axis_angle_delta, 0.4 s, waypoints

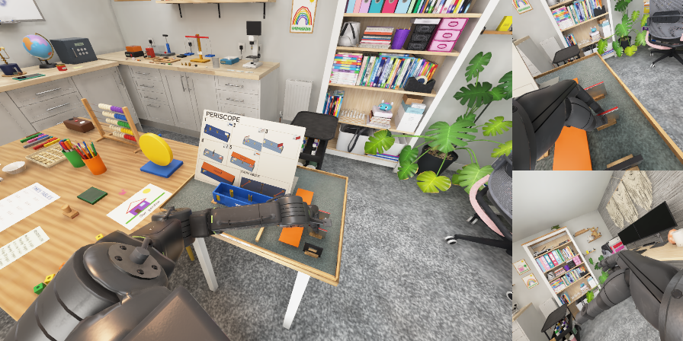R 432 -372 366, 62 77 -15, 77 -56 31, 81, tips 13 -10 103, 18 89 104, 3 90 105, -11 90 102, -24 88 86. L 529 143 55, 13 -37 -92, -94 -34 0, 0, tips 13 -30 105, 14 -44 106, 5 -37 60, -8 -33 53, -18 -33 48. Base. Head 40 39. Camera 118 54 596, 60 49 -63, 64 -77 0

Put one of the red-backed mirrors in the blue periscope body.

right position: 0.0 0.0 0.0
left position: -0.1 0.6 3.1; rotation: 0.10 0.17 0.98 0.3; gripper: 0.0; thumb: 0.1 -0.6 -0.2; index: 0.1 0.6 -0.2; middle: 0.0 0.0 -0.2; ring: 0.0 -0.1 -0.2; little: 0.0 0.0 -0.1
head: -0.1 0.0
